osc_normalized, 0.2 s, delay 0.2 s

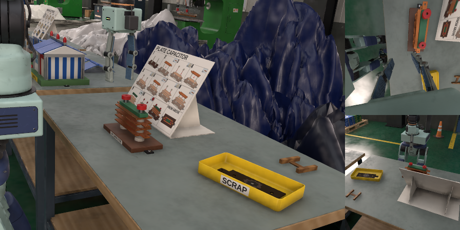R 358 108 242, 2 1 -100, 96 28 2, 60. Base. Camera -69 -895 457, 50 82 -29, 86 -50 9

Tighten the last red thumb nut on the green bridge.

[0.000, 0.000, 0.000, -0.002, -0.004, 0.003, 0.13, 0.000, 0.000, 0.000]
